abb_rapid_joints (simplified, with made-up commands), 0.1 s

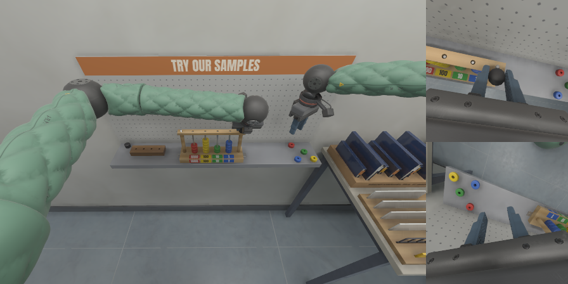R joints 114 61 -123 117 -85 74 -162, 683 -347 216, 0 0 -100, -56 83 0, 38. L joints 85 17 -94 112 48 -90 -84, 716 -136 196, 57 0 -82, -1 -100 0, 29. Torso joints 758. Base. Head 0 44. Camera 146 -6 670, 72 0 -70, -1 -100 0
T_ROB_R: MoveAbsJ [114.5,60.8,-122.9,116.7,-84.9,74.5,-162.1], v10, fine, tool0;
T_ROB_R: g_MoveTo 37.9;
T_ROB_L: MoveAbsJ [84.7,17.4,-94.1,112.2,47.8,-89.9,-83.9], v10, fine, tool0;
T_ROB_L: g_MoveTo 28.6;
Set_torso [757.6];
Set_base [0.0,0.0,0.0];
Set_head [-0.5,43.8];

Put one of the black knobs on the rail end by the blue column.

T_ROB_L: MoveAbsJ [84.7,17.3,-94.0,110.4,47.7,-88.7,-85.3], v100, fine, tool0;
T_ROB_L: g_MoveTo 22.7;
Set_base [0.0,0.1,0.0];
Set_head [-0.4,43.7];
